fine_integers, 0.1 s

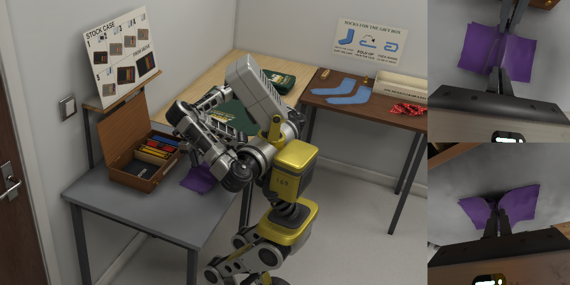R 369 11 62, -30 -2 -95, 7 -100 0, 7. L 269 2 67, 48 3 -88, 7 -100 0, 5. Base. Camera -529 1288 1199, 45 -71 -55, -82 -57 6
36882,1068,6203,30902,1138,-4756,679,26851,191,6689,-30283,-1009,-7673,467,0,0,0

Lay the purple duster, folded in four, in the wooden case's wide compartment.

37523,965,9600,30984,475,-4783,442,27503,605,10328,-30412,-287,-7699,655,-7,0,2
